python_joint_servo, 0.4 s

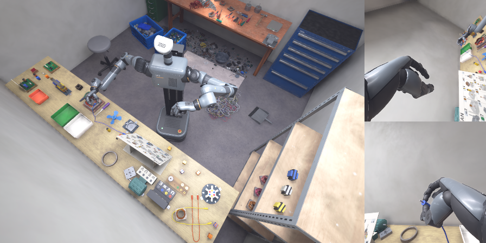R joints -48 48 31 101 -8 35 115, 394 -553 314, 73 55 -40, 67 -51 54, 0, tips 17 34 107, 25 56 109, 6 45 64, -13 42 57. L joints 56 84 -10 112 132 -58 -39, 518 147 612, 44 -44 -78, -2 87 -50, 5, tips 24 -32 124, 25 -68 125, 6 -40 65, -13 -37 59. Torso joints 732. Base. Camera 981 244 1517, -43 -5 -90, -17 99 2
right.servo_j([-0.834, 0.839, 0.539, 1.769, -0.142, 0.614, 2.001])
right.gripper.move(0.000)
right.move_thumb(0.017, 0.034, 0.107)
right.move_index(0.025, 0.056, 0.109)
right.move_middle(0.006, 0.045, 0.064)
right.move_ring(-0.013, 0.042, 0.057)
left.servo_j([0.972, 1.468, -0.176, 1.959, 2.299, -1.011, -0.684])
left.gripper.move(0.005)
left.move_thumb(0.024, -0.032, 0.124)
left.move_index(0.025, -0.068, 0.125)
left.move_middle(0.006, -0.040, 0.065)
left.move_ring(-0.013, -0.037, 0.059)
torso.move(0.732)
base.move(0.000, 0.000, 0.000)

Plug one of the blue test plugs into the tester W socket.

right.servo_j([-0.799, 0.682, 0.611, 1.968, -0.097, 0.663, 2.005])
right.move_thumb(0.019, 0.039, 0.104)
right.move_index(0.025, 0.050, 0.105)
left.servo_j([1.065, 1.425, -0.184, 1.909, 2.309, -0.999, -0.563])
left.gripper.move(0.004)
left.move_index(0.026, -0.068, 0.125)
left.move_middle(0.006, -0.039, 0.065)
left.move_ring(-0.013, -0.037, 0.060)
torso.move(0.730)
